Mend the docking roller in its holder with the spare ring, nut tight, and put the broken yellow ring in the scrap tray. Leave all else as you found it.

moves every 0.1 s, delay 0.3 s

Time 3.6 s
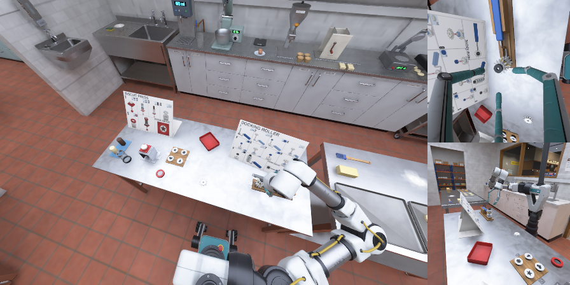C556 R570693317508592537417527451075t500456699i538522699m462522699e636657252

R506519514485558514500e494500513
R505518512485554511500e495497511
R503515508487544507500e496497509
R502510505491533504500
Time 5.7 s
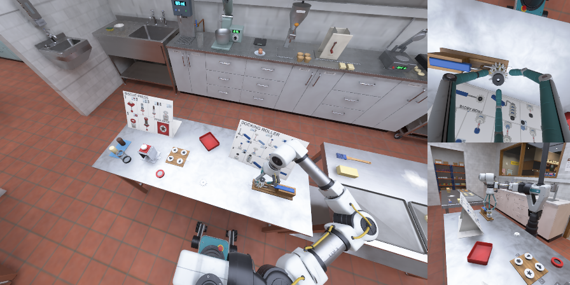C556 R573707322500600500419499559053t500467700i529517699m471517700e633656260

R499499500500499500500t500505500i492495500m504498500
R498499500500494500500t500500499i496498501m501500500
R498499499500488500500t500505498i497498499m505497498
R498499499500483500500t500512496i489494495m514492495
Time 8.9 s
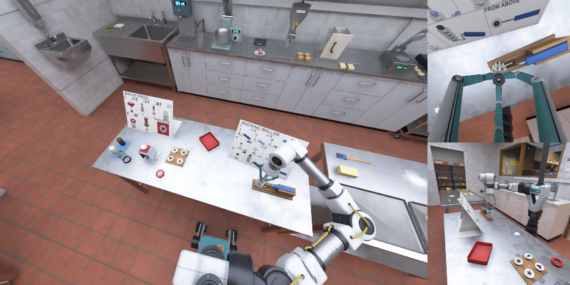C556 R573707321499600500544500410023t500483699i516509699m484509699e632658260

R499498499501428500500t500515496i483488493m518490493
R499498499500428500500t500514496i484489493m517490493
R498498499500429500500e501500498
R498499499500429500500t500516495i481488492m519489492
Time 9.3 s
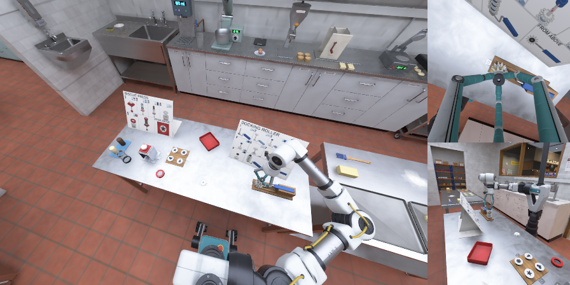C556 R573707322499600500596501474023t500482699i516509699m484509699e632658260

R499498499500429500500t500518494i479486491m522487491
R499499499500429500500t500514496i484489494m517490494
R499499500500429500500
R499498499500429500500
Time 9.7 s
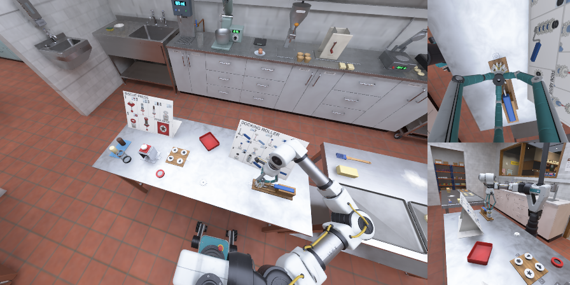C556 R573707322500600500583501555023t500482699i516509699m484509699e632658261

R498498499500430500500t500516495i481488492m520489492e502499497
R498498499500438500500t500515496i482488493m518490493
R498498499501450500500t500514495i484489493m517490493
R499499499500468500500
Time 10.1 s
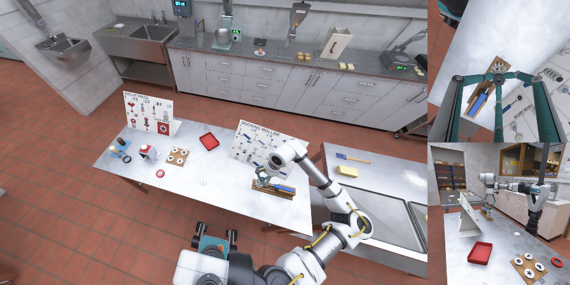C556 R573707322500600499513501599024t500482699i516509699m484509699e632659261

hold
hold
hold
hold
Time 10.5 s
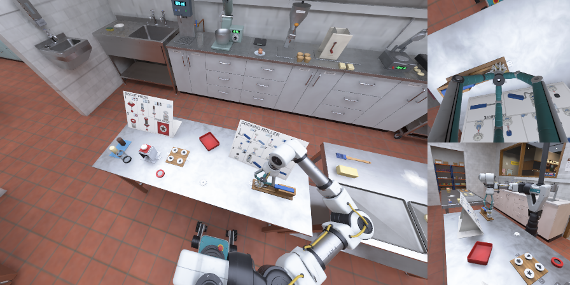C556 R573707322500600500460500591024t500482699i516509699m484509699e632659261

Rt500510497i487491495m513492495
R498498499501504500500t500503499i496497499m504497499
R498498499501516500500t500499500i501500500m499500500
R499498499500530500500t500499500i501501500m499501500
R499499499500547500500t500499500i501501500m498501500e502491496
R499499500500559500500t500498500i501502500
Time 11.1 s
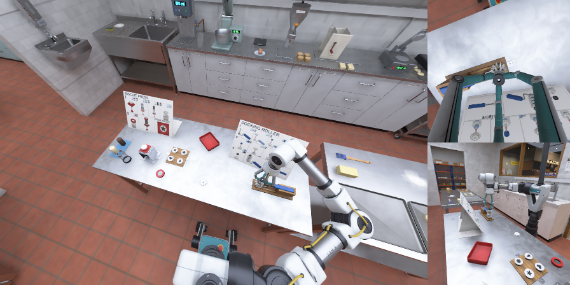C556 R573707322500600500459500591024t500482699i516509699m483510699e632659261

R499499499500566500500t500495500i504503500m496501500e502490496
R498499499500569500500i504503500
R499498499500570500500
R498498499500570500500
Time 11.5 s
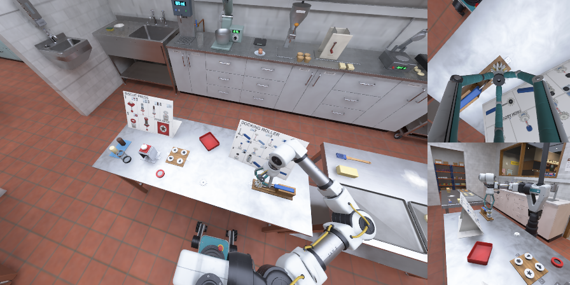C556 R573707322500600500506500600029t500480699i518510699m481511700e632657260

R499498499500570500500
R499499499500570500500e501498497
R499499499500570500500
R498499499500571500500
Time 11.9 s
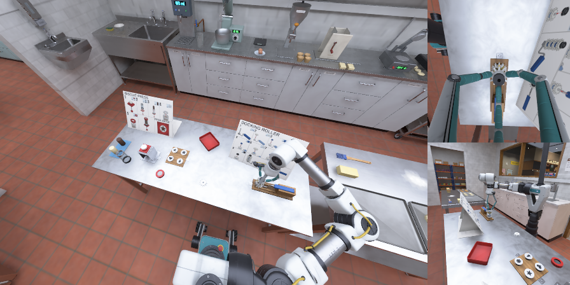C556 R573707321500600500577500563038t500475699i522513699m478512700e633655260

R498499499500571500500
R499499500500570500500
R499498500500570499500e501496498
R499498499500570499500
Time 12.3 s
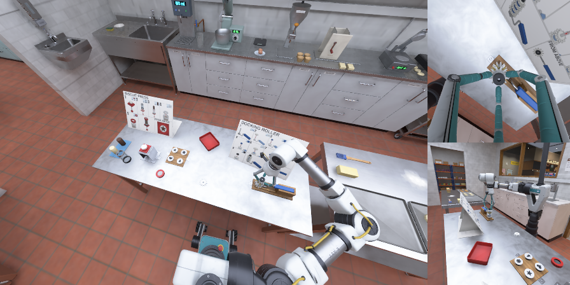C556 R573707322500600500599500484038t500475699i522513699m478512700e633655260

R498498499500570500500
R498499499500570500500
R499499499500571500500
R499499499500571500500
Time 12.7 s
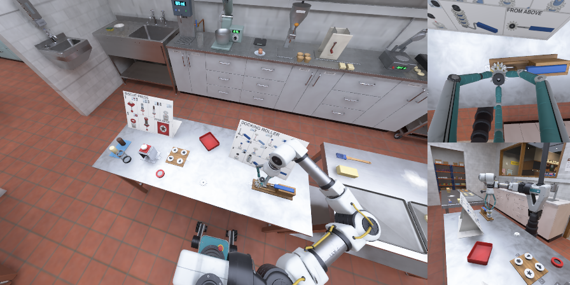C556 R573707322500600500554500416038t500475699i522513699m478512700e633654260

R499499499500570500500e501496497
R499499499500570500500
R499499499500570499500
R498499500500569500500
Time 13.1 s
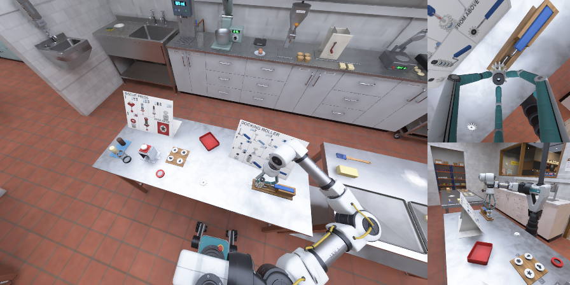C556 R573707322500600500473500404038t500475699i522513699m478512700e633654259

R498498500500561500500
R499498500500550500500
R499498499500531500500
R499499499500515500500
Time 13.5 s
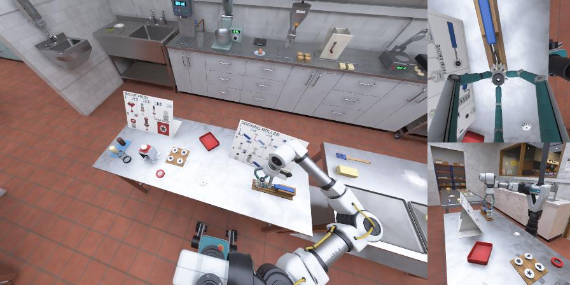C556 R573707322500600500410500456038t500475699i522513699m478512700e633653259

R499499499500505500500
hold
hold
hold
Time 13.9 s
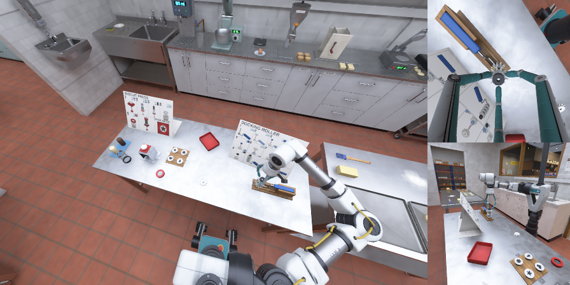C556 R573707322500600500400500499038t500475699i522513699m478512700e633653259

R498499499500499500500t500505500i496497500m505497500
R498499499500498500500t500510500i491495500
Rt500505500i491495500m505497500
R499498499500497500500t500499500i496498500m505497500
R498499499500486500500t500503499m504498499
